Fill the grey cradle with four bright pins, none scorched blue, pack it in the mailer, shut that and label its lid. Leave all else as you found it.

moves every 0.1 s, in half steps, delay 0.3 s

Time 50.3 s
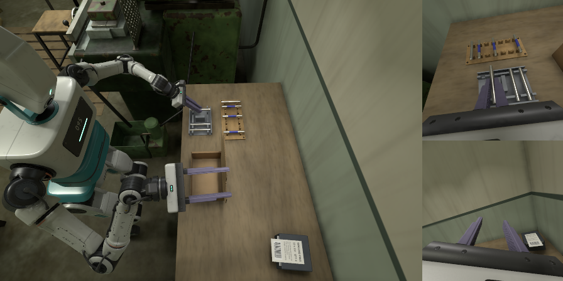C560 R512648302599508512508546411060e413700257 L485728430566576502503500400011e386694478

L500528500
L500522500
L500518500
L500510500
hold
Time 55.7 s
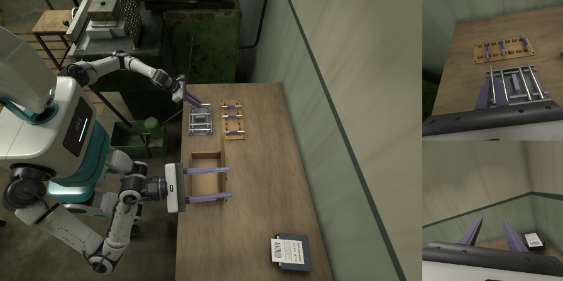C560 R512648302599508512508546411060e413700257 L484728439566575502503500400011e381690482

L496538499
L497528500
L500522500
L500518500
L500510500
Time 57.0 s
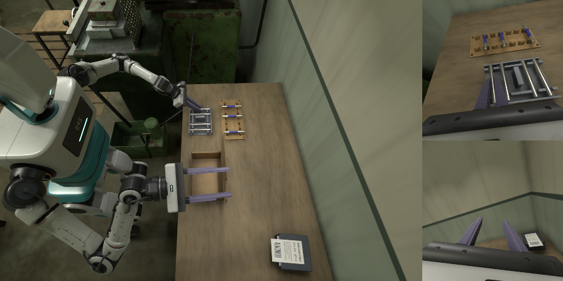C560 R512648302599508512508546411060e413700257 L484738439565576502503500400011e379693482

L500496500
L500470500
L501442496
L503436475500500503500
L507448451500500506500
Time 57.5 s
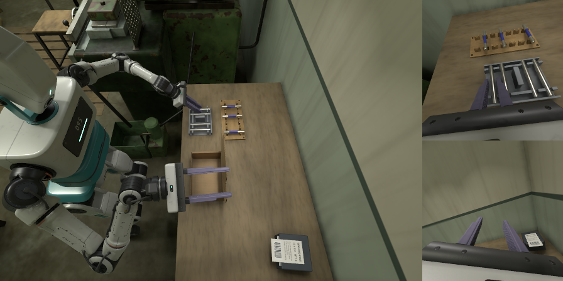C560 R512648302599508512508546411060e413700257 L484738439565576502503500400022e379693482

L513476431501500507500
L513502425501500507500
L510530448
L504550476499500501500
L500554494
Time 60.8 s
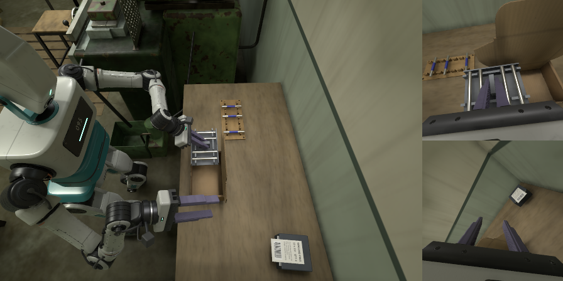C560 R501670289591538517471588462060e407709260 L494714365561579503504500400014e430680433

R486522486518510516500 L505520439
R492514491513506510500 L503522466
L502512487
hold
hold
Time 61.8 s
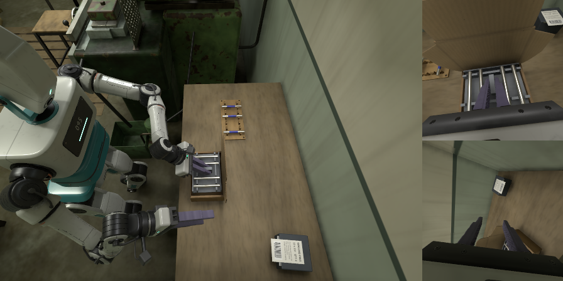C560 R496679283585550519451587490060e406712263 L496718339561579502504500400014e433676409

L499552501e500504506
R499498501 L499538501
L500524500
hold
L499498499
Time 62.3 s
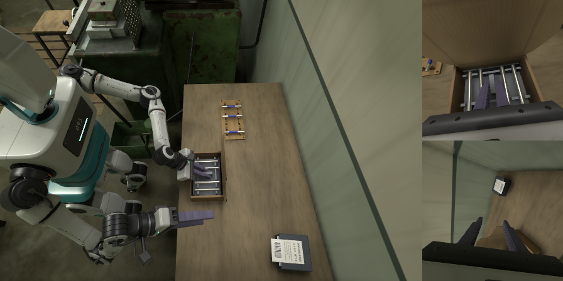C560 R496679283585550519451587490060e406712263 L497733339563578502503500400014e432681410

hold
hold
L500500500500500500510
hold
hold
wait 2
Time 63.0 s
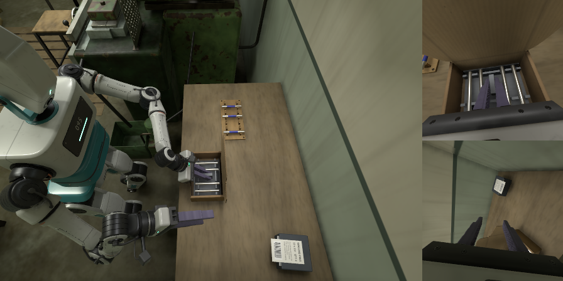C560 R496679283585550519451587490060e406712263 L497736340562578502503500400014e431682409

hold
R503498517500502500500 L500482500
R510496547500506497500 L499450501
R515494575499508496500 L497422514497498497500
R516494593500510494500e529502558 L488414534492496494500
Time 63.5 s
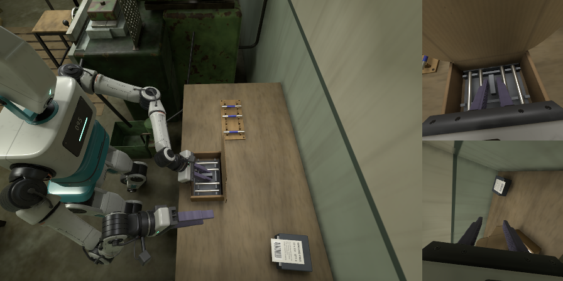C560 R496679283585550518451587490060e406712263 L497736339562578502503500400024e431682409

R518494601500512494500e531502568 L484416555487494490500
R518494603501512496500e529496570 L481426572483492489500
R519492602501510496500e528492568 L484436583479488490500
R520494601501510493500 L492444589475486494500
R525502588500510494500 L504450592472488500500
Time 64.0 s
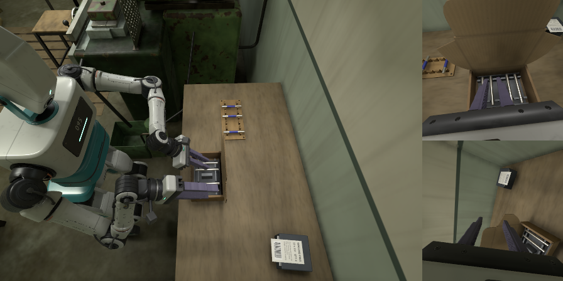C560 R500677306588546510454589494060e412712275 L494715348567574498506493400024e433676419

R532514567501508496500 L511454593470488504500
R538526541 L515456592470488507500
R539534517 L516456591469488508500
R530528504 L515460584472488505500
R514514500 L512468567479490504500
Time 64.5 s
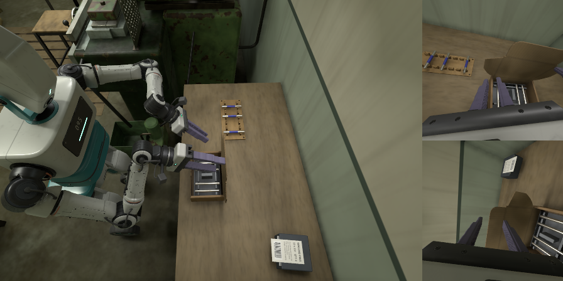C560 R508679329590543503457591499060e418710292 L494700373569571487517467407024e427675447

L508480542486494503500
L504490518
hold
hold
hold
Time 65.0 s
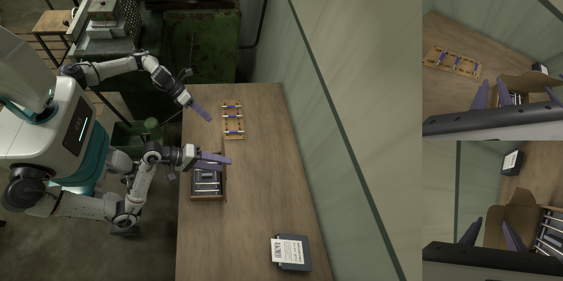C560 R513683330591542503458591499060e417711292 L497692390567571478526450417024e416675463

R500510500499502490500 L500500500500500500536
R497518500500502480500
R493514499500500472500
R490504499502500465500
R484508498502500465500
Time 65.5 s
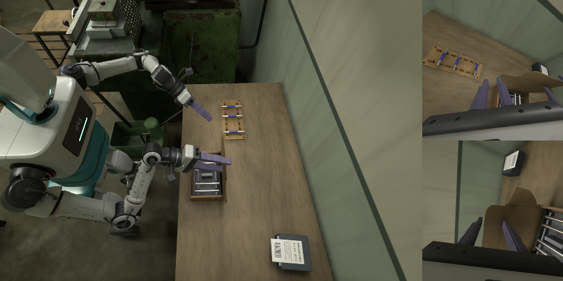C560 R513685330592538502462592499060e416712291 L497692390567571478526450417024e416675464

R479514498502500470500
R470524498502500484500
R466538500
R469554500498500513500
R475568500497500525500
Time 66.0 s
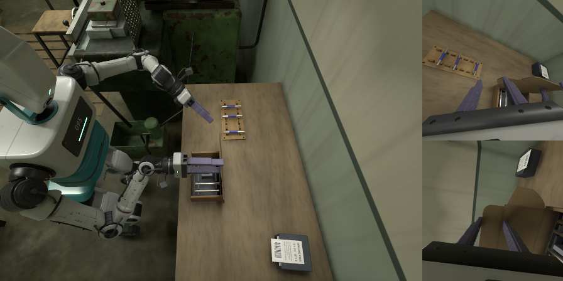C560 R509685330599510503490600500061e400724285 L497692390567571478526450417060e416675464

R484582498498500538500
R493586499498500547500
R497550500498500544500 L503502500
R493532499498500538500
R473510498498500524500
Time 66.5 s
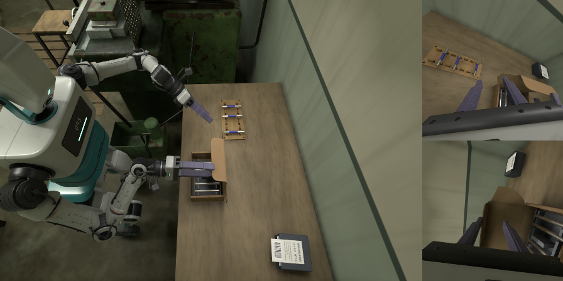C560 R500697330598522503478598500061e393727283 L497692390567571478526450417060e416675464

R453488490 L503500500
R459478464497490508500e499498476 L509498497494496503500
R482482436493480513500e506486446 L517496494489492506500e507494493
R503488418490474515500e513474425 L526494492484490507500
R512488415489472517500e518464421 L528492492480488508500
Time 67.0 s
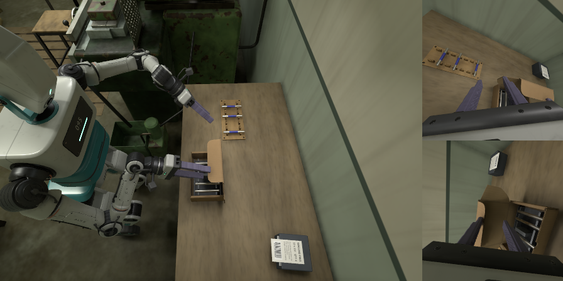C560 R493699328591542504458591498060e399725286 L498692390567571478526450418060e416675464

R522486422489472517500 L530492493480488508500
R533482434490472515500 L531492492480488508500
R543480447490470513500 L531492492479486507500
R548478458489470511500 L530494490479488507500
R554476466487470510500 L527500490480488508500
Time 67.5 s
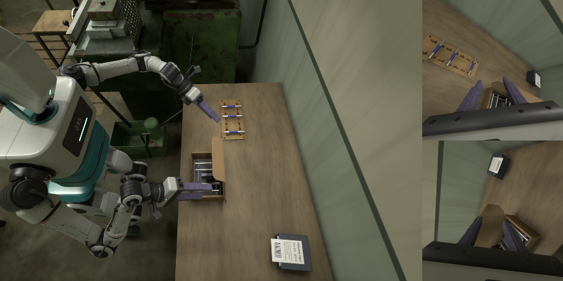C560 R495696307580556520448582478060e402718268 L505690388564572473538440430060e419674460

R560478472487470510500 L527502487480488508500
R560484481487472510500e552436505 L533512482487492504500
R558496493489476508500 L538522476494496503500
R555518516493484504500 L538530471
R552538533 L534532469
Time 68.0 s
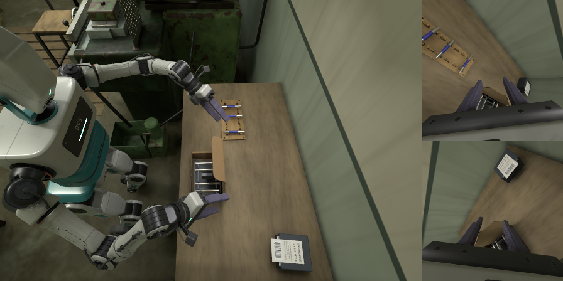C560 R510690297565568534449573454060e415701259 L513689385562571467550431448060e422675455

R542542537 L527530473
R532536533 L521524482
R517520520 L510512490
hold
R499500501
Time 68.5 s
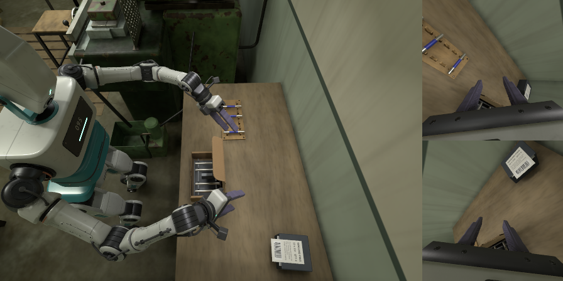C560 R523696302559571537452569446060e423693265 L522697377562571466551431449060e426677446

L500500500
R500502503 L500500497
R498500513 L500500489
R496500521 L496500482
R486500517 L486500486
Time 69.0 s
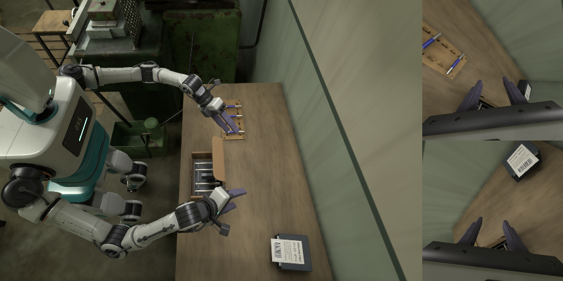C560 R524698304560571537452569446060e424693267 L523698377562571466551431449060e427677444

R476502507 L475500491
R470500501500504500500 L470500496500496500500
R470500504499506499500 L472500494501494499500
R472500508499508499500 L470498490501492499500
R470498513500510500500 L469498486500490500500
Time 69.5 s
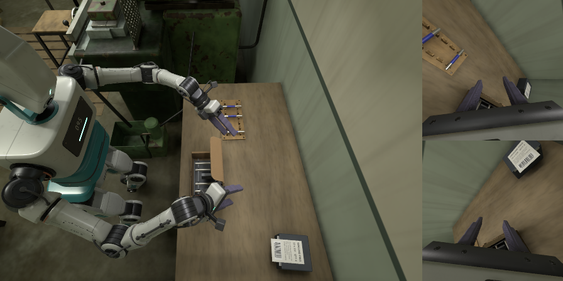C560 R521698307560571537452569446060e423695267 L519698374562571467551431449060e427678444

R470498518500510500500 L470498479500488500500
R473500524499510499500 L472498472500490500500
R474502522499508499500e494518514 L475498472501492499500
R476500524496504499500 L476498473504496499500
R474502525494498497500 L476500473507502499500
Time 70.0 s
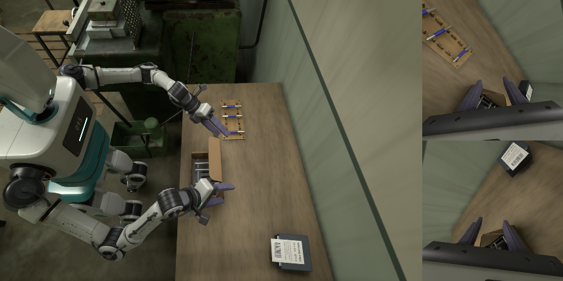C560 R513698309564571529448568449060e419700266 L511698372566571475555432452060e426680445

R474502525492492497500 L476502473510508496500
R472504522489490497500 L473506473513512496500
R472508522487488496500 L470510473513512496500
R472510520486488494500 L470512476514512497500
R472514517483488494500 L470514479517512497500
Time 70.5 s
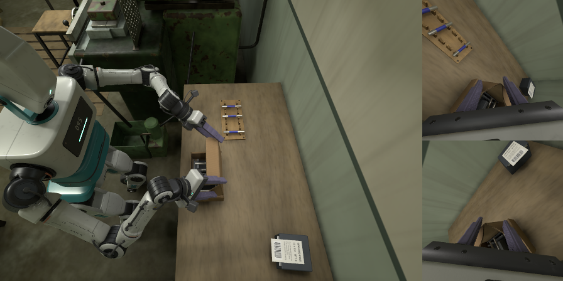C560 R506699314566571525450566444060e417703267 L505698366568570479553433447060e427680442

R470516515483486494500 L469518480518514496500
R467520512483486494500 L466522483518516496500
R467522510482484493500 L466524486520516494500
R469524508483484491500 L468524487517516492500
R470524510486482489500 L469526488516518490500
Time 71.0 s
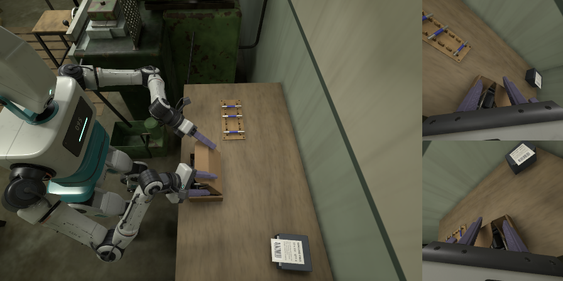C560 R499702318568571521461559430060e415705265 L498702361569570483543441432060e428679440

R472526508486482489500 L470526490516518490500
R475526505489486489500 L473526490511514492500
R477522505493490490500 L479526493510512493500
R479512501499496496500e475514491 L489518494513514493500
R479502498504500499500 L497510497516518493500
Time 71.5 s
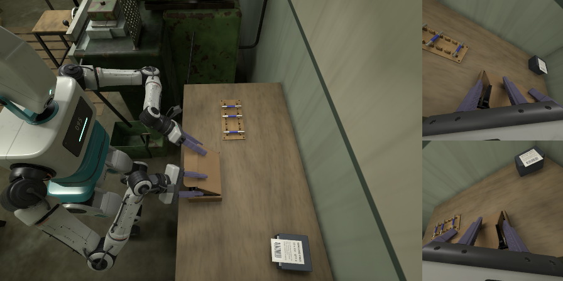C560 R491708320572567521477550417060e407708259 L490708359573567483528449418060e427681442

R479490496510506501500 L507506499521524493500
R477482491513510504500 L511502500525526495500
R477478491516510504500 L514500500527526496500e507468507
R479476490517510506500 L516500502527526496500
R482470490518512507500 L516500499527528496500
